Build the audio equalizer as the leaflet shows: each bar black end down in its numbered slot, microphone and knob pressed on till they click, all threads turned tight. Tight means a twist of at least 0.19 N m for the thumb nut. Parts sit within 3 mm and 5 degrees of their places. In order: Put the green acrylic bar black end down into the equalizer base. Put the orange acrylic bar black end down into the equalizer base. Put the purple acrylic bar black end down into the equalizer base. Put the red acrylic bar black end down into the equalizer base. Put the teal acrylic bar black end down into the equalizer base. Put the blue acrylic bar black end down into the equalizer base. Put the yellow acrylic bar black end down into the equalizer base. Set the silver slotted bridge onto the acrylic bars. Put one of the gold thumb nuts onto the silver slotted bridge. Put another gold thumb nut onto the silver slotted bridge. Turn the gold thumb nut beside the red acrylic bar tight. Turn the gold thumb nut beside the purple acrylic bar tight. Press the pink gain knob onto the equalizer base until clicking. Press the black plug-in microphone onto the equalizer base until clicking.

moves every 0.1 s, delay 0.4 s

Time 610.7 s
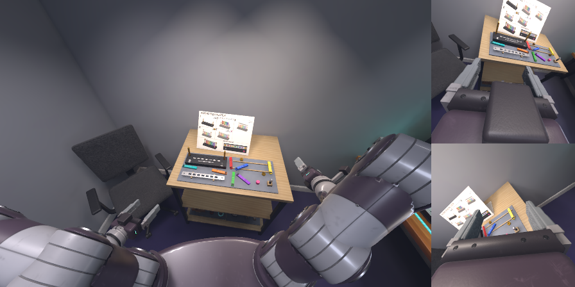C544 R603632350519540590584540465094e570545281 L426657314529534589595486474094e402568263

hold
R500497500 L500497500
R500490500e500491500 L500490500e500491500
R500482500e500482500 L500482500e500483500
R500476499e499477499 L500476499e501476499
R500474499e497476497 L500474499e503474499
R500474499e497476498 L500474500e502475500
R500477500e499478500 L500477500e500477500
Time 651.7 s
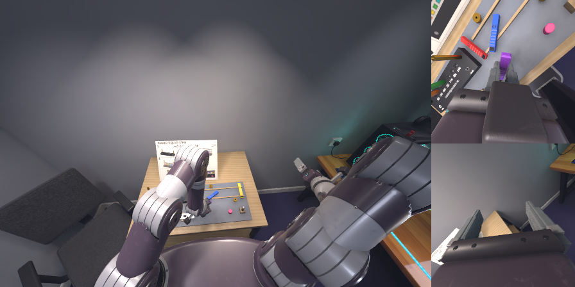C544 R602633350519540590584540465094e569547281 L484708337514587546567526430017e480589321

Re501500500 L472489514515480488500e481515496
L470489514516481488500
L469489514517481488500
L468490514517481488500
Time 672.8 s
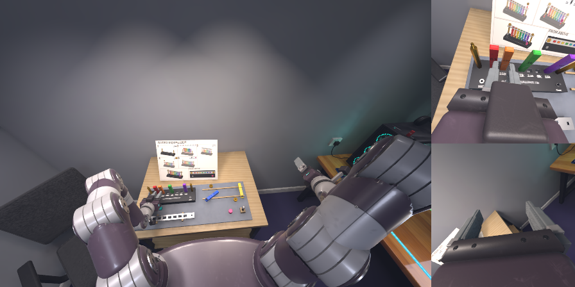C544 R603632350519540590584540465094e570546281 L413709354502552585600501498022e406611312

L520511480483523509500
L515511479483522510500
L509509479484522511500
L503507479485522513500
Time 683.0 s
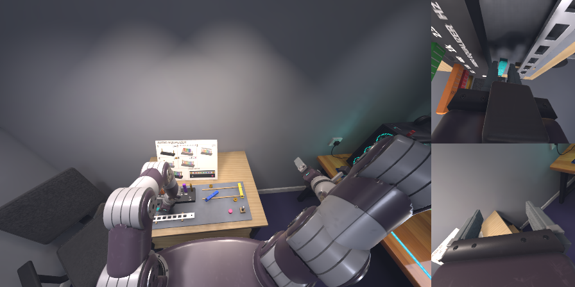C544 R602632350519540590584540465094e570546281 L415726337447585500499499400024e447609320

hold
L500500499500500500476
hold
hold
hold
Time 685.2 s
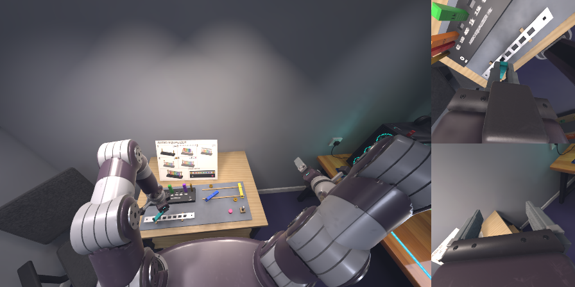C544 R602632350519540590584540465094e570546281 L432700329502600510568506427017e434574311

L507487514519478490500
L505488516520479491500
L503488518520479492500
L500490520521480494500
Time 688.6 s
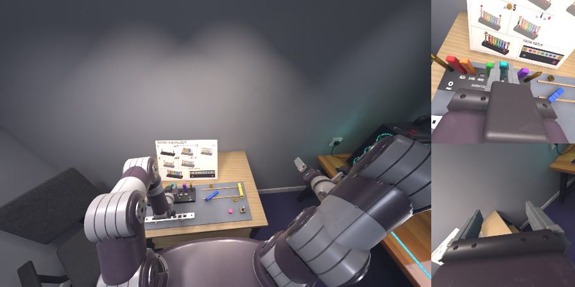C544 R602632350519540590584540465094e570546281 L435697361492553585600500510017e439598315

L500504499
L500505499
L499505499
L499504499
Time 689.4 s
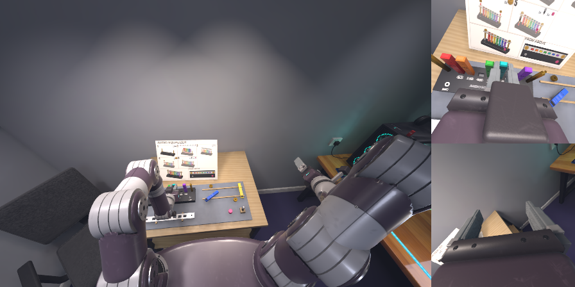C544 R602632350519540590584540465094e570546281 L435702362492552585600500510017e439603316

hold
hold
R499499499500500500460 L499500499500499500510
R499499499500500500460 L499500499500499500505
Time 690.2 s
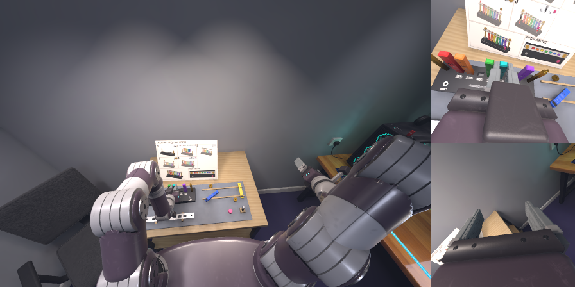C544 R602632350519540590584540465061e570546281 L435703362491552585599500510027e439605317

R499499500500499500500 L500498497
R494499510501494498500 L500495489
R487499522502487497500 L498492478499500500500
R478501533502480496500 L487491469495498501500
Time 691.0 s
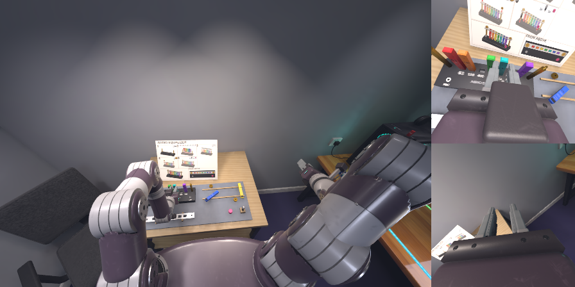C544 R599632357508538592589538476031e572548285 L435701356491553584599500511022e437601315

R456513530502472494500 L460488455485492502500
R455516525502472495500 L461488455485493502500
R455518521502472495500 L461488455485493501500
R453520517502472494500 L460488456485492501500
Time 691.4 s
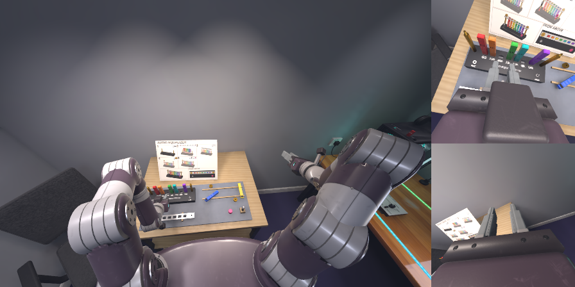C544 R583636374476537590594530513031e576555298 L421697338483567572598504519022e423588306

R453523513502473493500 L460488456485492502500
R453525509501473493500 L460488455485492502500
R453527506501472493500 L460487454484492502500
R454529502501472493500 L461486454484492502500
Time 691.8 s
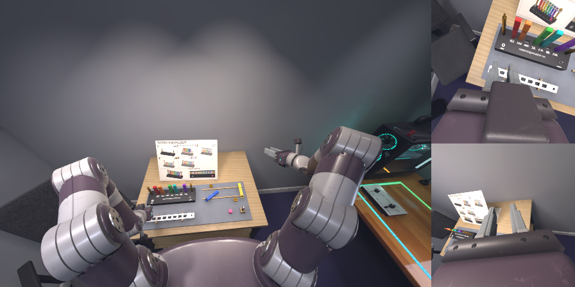C544 R564643385445539574584522550031e576565311 L404692320475580554596511527022e412575292

R457531498501473493500 L463487456485493501500
R458533495501474493500 L469489463487494501500
R460534492501474492500 L476491473490495501500
R462536490501474491500 L487495485
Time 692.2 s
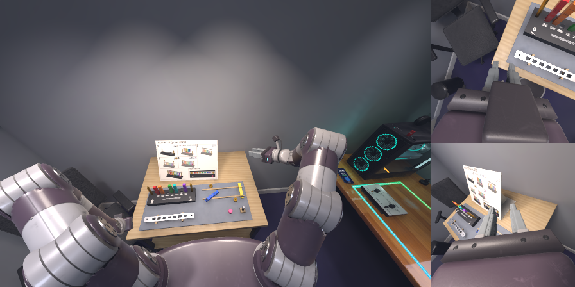C544 R547653389426544552562515577031e573573321 L390687303469588536592519533022e409567281

R465537488501474491500 L495498493
R468538485501474491500 L499499497499499501500
R471538484501474491500
R473540483501475490500
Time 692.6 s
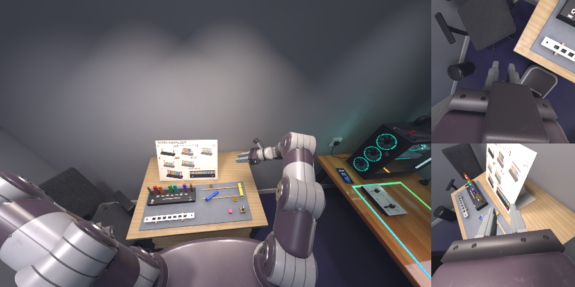C544 R528667387417552521529509595031e565586331 L377683288466593518589525537022e408561272

R475540482502475489500
R478540481503475489500
R481540481503475489500
R484540481503475488500
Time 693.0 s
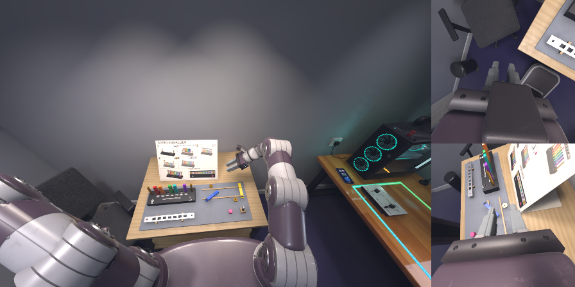C545 R513686380425564486486506599031e551603339 L376683286466593515589527538022e408561272

R487539482503477488500
R490532485503483491500
R493524488502488494500
R496513492502494497500
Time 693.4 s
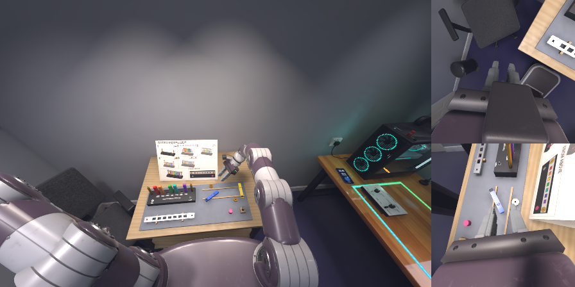C545 R504704373446576463452508587031e538618341 L376683286465593515589527538022e409561272

R499506496
R500502498
hold
hold
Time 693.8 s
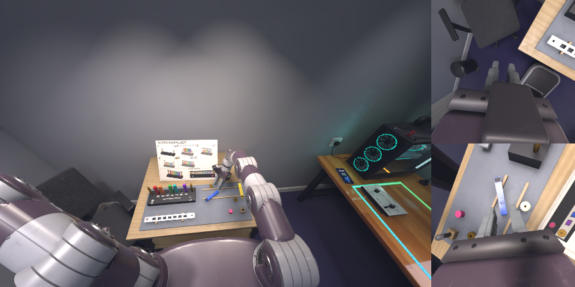C545 R500716367464582455435512575031e532626339 L376683286466593515589527538022e409561272

hold
hold
hold
R502498498 L502499499
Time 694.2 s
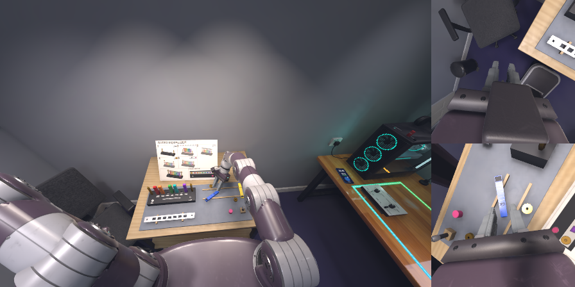C545 R499718366466583456434512574031e530627339 L376683286466593515589527538022e409561272

hold
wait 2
R498506494500500499500
R496514489501500499500
R494518486
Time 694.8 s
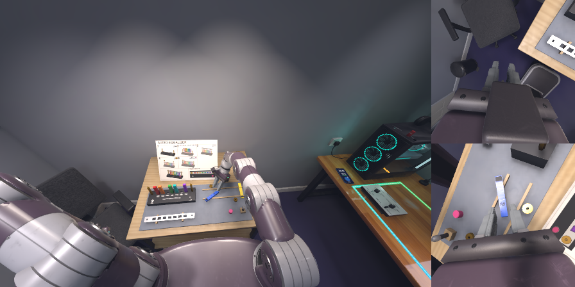C545 R500717366465583456434512574031e531626339 L376683286466593515589527538022e409561272

R494517488
R496513492
R498507496
R499503497
hold
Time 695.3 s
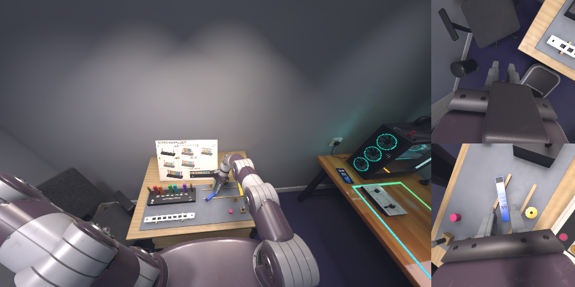C545 R497724362466584456434512574031e528629338 L376683286466593515589527538022e409561272

R501499499
hold
R501499499500500500469
R501499499
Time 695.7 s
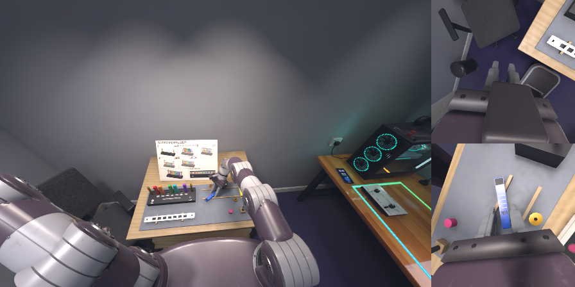C545 R496727361466584457434512574031e528631337 L376683286466593515589527538022e409561272

hold
hold
R501497499500501500500
R499489498500503500500
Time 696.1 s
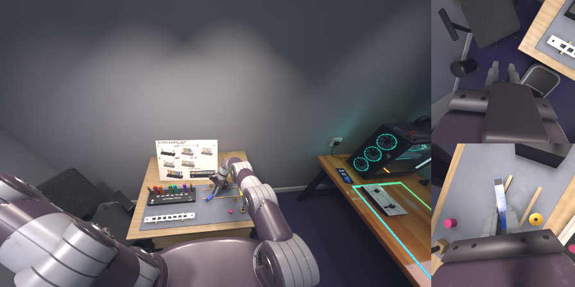C545 R496727361466584457434512574017e528631338 L376683286466593515589527538022e409561272

R496479496499506501500
R489474492496512504500
R483473489493519506500
R479473488490524507500
R478474489489526508500
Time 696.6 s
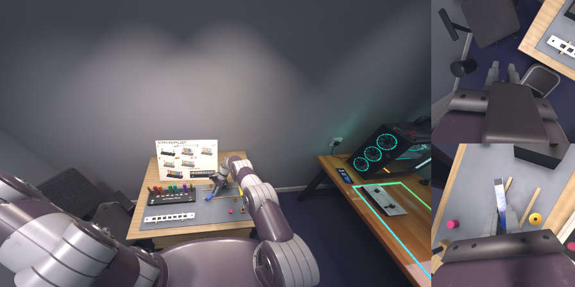C545 R495723360464583458437512577017e528624338 L376683286466593515589527538022e409561272

R478476490489526508500
R478477492488525508500
R479478493487525509500
R479479494487525509500
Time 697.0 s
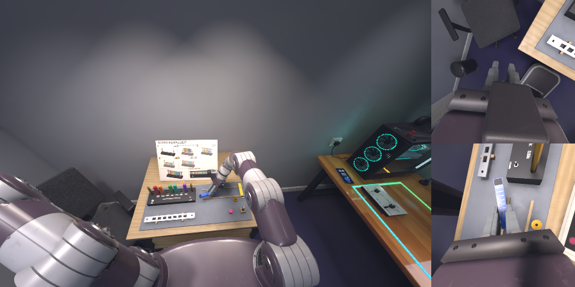C544 R487712356444575463463518591017e529613338 L376683286466593515589527538022e409561272

R479480495486524510500e498491499 Le501500500
R480481495486523510500
R480481496485523510500
R481482497484523510500
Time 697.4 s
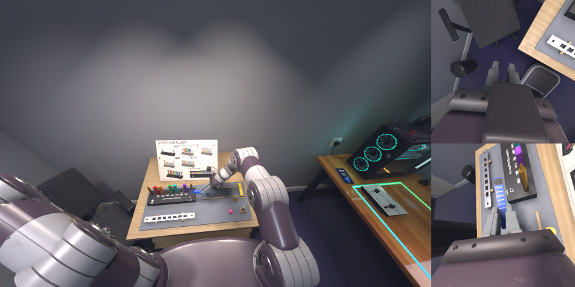C544 R477703353425561475496532594017e529606336 L376683287466593515589527538022e409561272

R482482497484522511500
R482482498484522511500
R484483498483520511500
R484484498482519512500
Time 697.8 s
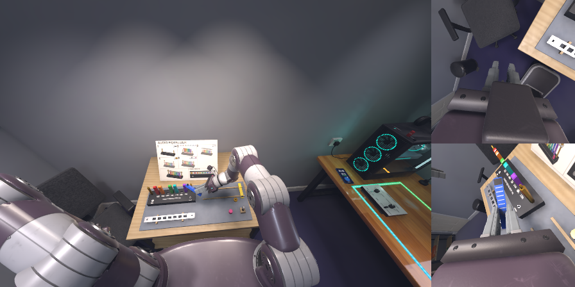C544 R469696352413549489517551585017e527604335 L376683287466593515589527538022e409561272

R485485499482519512500
R486486499482519512500
R487486499482518513500
R487487499481518513500
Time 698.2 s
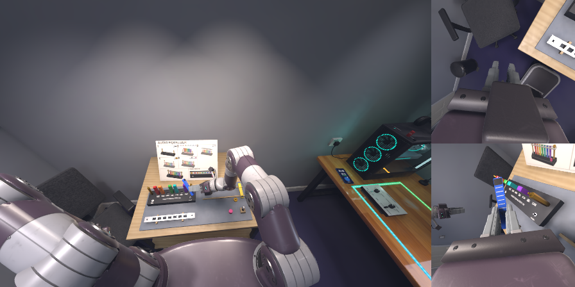C544 R462689351406534507531573561017e523603333 L376683287466593515589527538022e409561272

R488488500480517513500
R489488500481516513500
R490489500481516513500
R491491500481517514500
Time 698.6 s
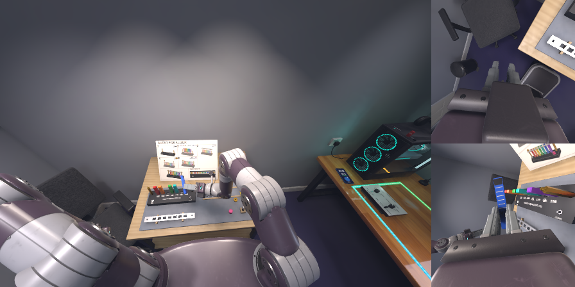C544 R455684351406522525529591529017e516603330 L376683287466593515589527538022e409561272

R491492500480516514500
R492492500480516514500
R493493500480516514500
R494495499481516514500
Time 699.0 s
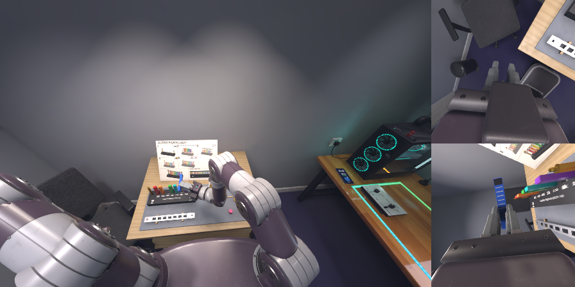C544 R450679352411513544510599491017e505603323 L376683287465593515589527538022e409561272

R495496499481516514500
R495497499481516514500
R496497499481516514500
R497498499481517514500
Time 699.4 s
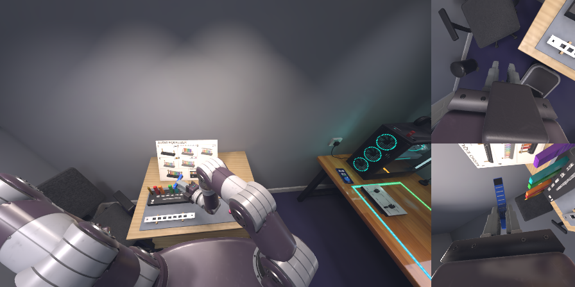C544 R447677352419512558489593465017e498602317 L377683287466593515589527538022e409561272

R497500499482517514500
R498501498482518514500
R498501498482518514500
R499502498483519514500
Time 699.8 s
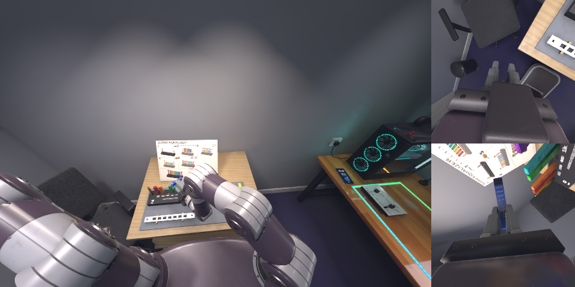C544 R445676352432515571461575447017e490599309 L377683287466593515589527538022e409561272

R500504497484520513500
R501505497485520513500
R501506497485521513500
R502508497486521513500
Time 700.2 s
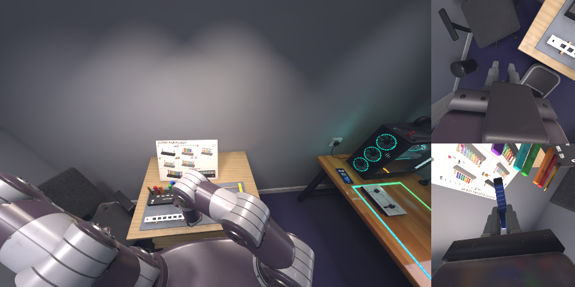C544 R444677352450524583430545445017e483595298 L377683287466593515589527538022e409561272

R502510498487522513500
R502512499489522513500
R502516499491519510500
R502520500494514507500
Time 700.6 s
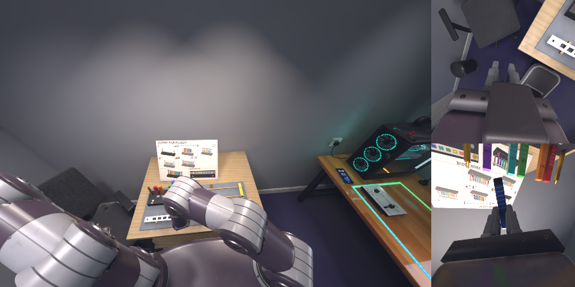C544 R444679351468534589411522460017e480594293 L377683287466593515589527538022e409561272

R502530502497507503500
R502538503499502501500
R501533508
R500521511
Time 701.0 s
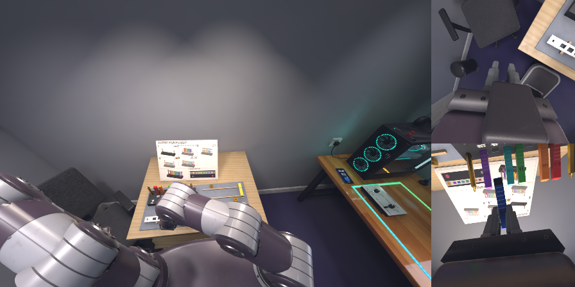C544 R444687351490544589401501488017e476598289 L377683287466593515589527538022e410561272

R500510509
R501504505
R501501502
hold
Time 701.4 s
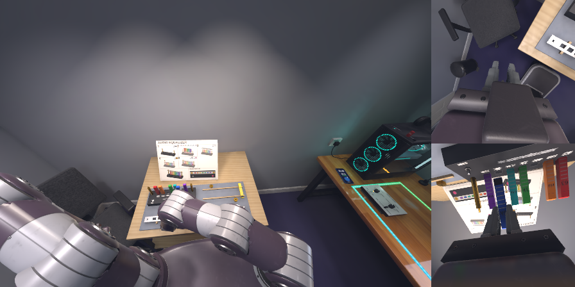C544 R444701354491545589400500491017e475611292 L377683287466593515589527538022e410561272

hold
R501499500
R501500502
R501500504
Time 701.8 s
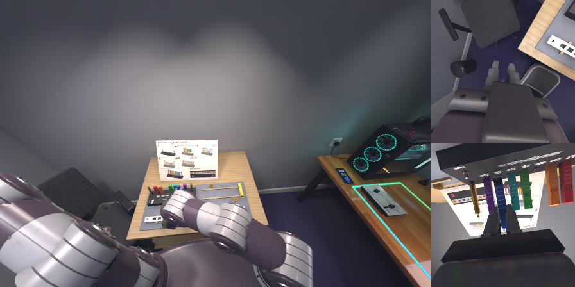C544 R444702356491545589401500490017e475613293 L377683287466593515589527538022e410561272

R501501505
R501501505
R501501505
R501500505501500501500
R500500505
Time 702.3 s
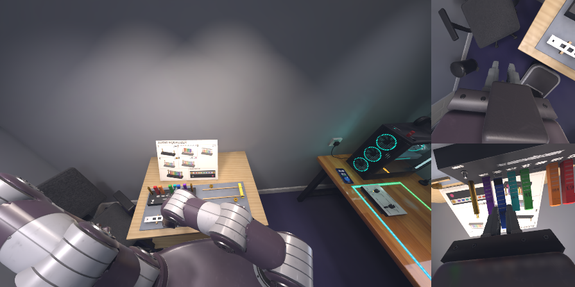C544 R444702357491545589401500490017e475614294 L377683287466593515589527538022e410561272

R500500504
R500501504500499500500
R501501505
R501502505
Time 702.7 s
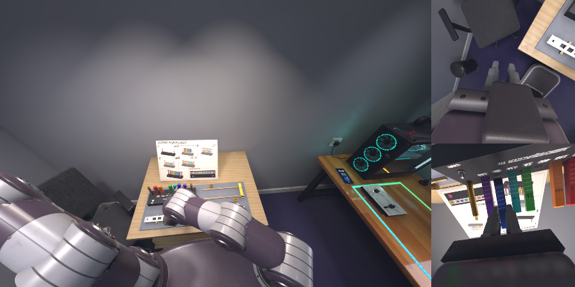C544 R444703359491544589401499490017e476615295 L377683287466593515589527538022e410561272

R501502503
R501503501
R501504500
R501505499
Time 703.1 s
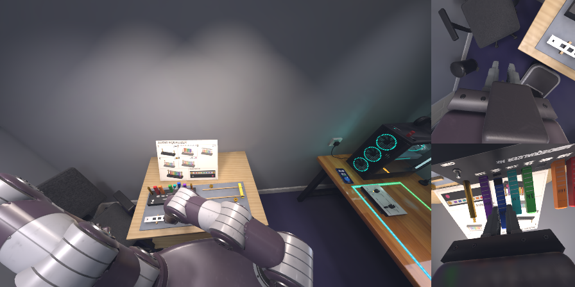C544 R443704362490544589401499489017e476616296 L377683287466593515589527538022e410561272

R501505499
R501506499
R502508499 L501499500
R501499500499500500500
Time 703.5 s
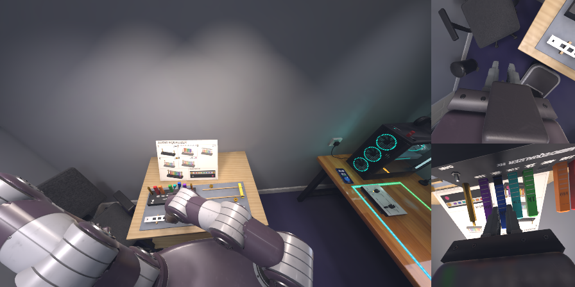C544 R443706363490544589401499489017e477619297 L377683287466593515589527538022e410561272

hold
hold
hold
hold
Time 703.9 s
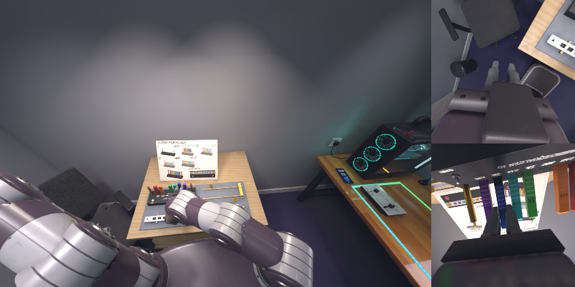C544 R443706363490542590401499489017e476620298 L376683287465593515589527538022e409561273

hold
R502498499
R502496499
R501495499
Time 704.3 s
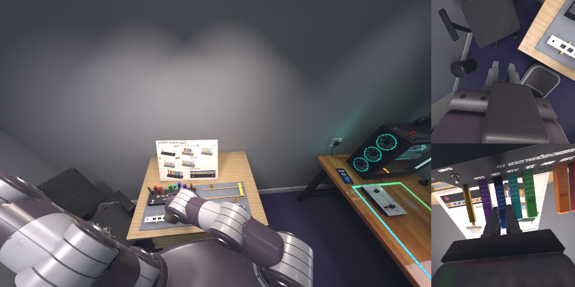C544 R443706363490544589401499489017e477619297 L377683287466593515589527538022e410561272

R501495499
R501496499
R501497499
hold
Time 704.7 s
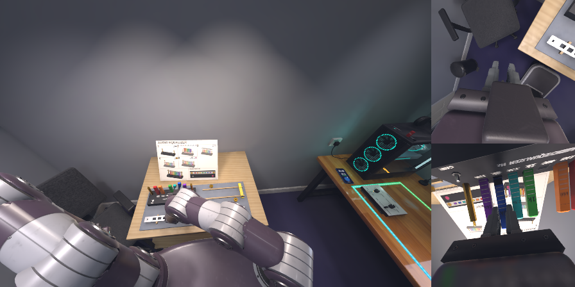C544 R443705363490544589401499489017e477618297 L377683287466593515589527538022e410561272

hold
hold
R501499498499500501500
R501500498
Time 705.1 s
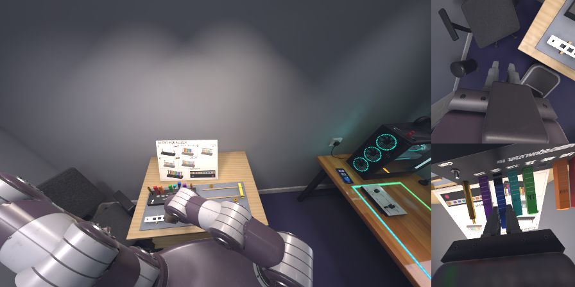C544 R443704363490544589401499489017e476617297 L377683287466593515589527538022e410561272

R502502498
R501504499
R501504499
R501504499
R501504499
R501505499
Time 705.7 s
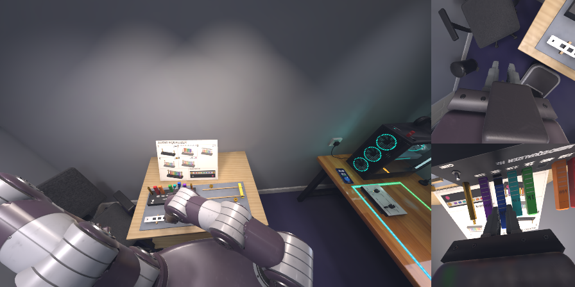C544 R444705362490545589401499490017e477617297 L377683287466593515589527538022e410561272

R501504499
R501504499
R501504499
R501503499
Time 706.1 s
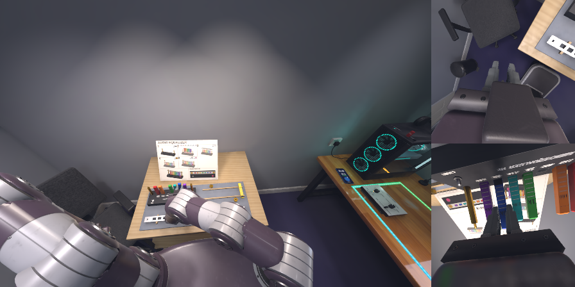C544 R443707362490545589401499490017e477619297 L377683287466593515589527538022e410561272

R501501499
hold
hold
R501500499500500500510 L501499499500500500509
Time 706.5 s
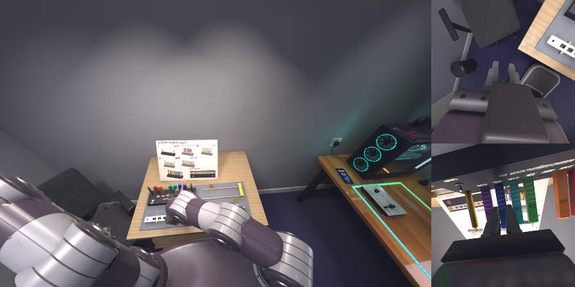C544 R443710362490545589401499490017e477622297 L377683287466593515589527538022e410561272

R501500499500500500505
hold
hold
R502498498 L502498501
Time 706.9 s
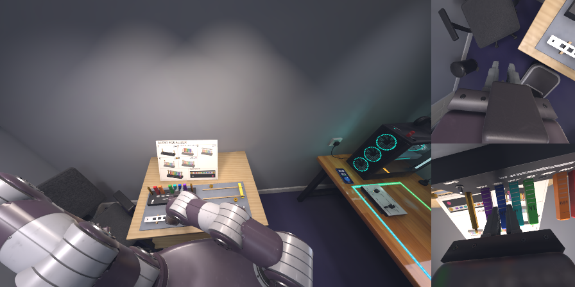C544 R443710362490545589401499490027e477622297 L377683287466593515589527538030e410561272

R502495490 L503495511501501499500
R503490483 L504492524502502498500
R503481485 L507491539504503496500
R505474492500500499500 L511493549504504495500
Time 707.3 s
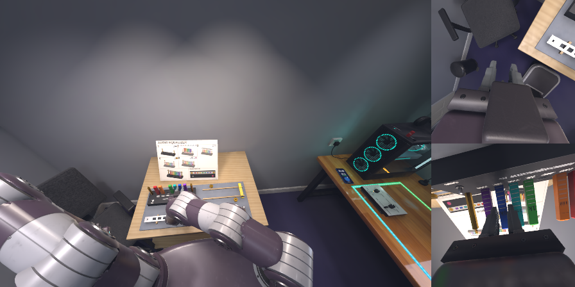C544 R443710362490545589401499490022e477622297 L377683287466593515589527538031e410561272

R517473498499499497500 L516495553504504495500
R530475503498498496500 L520498553503504495500
R543479505498498494500 L524500552503505495500
R551482504497498493500 L527502551503505495500
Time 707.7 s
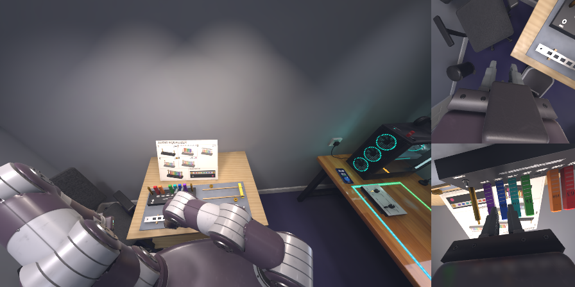C544 R445703357490545589401499489022e476614294 L379680303471594520591521535031e414559279

R554485503496498493500 L531504548502504495500
R555486502496498492500 L534505546501504496500
R556487500496499492500 L537506543501504496500
R556488498496500493500 L540507540501504496500
